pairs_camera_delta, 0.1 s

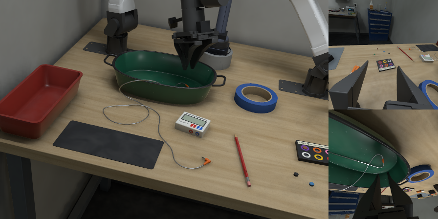R 64 -118 1116, 10 97 21, 86 -19 48, 21. L 444 -55 959, -50 69 -52, -86 -30 42, 75. Camera 579, 10 -83 -55

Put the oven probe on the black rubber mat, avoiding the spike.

R: position x=-1 y=+10 z=+6 rotation rx=+0.0 ry=+0.3 rz=+0.7
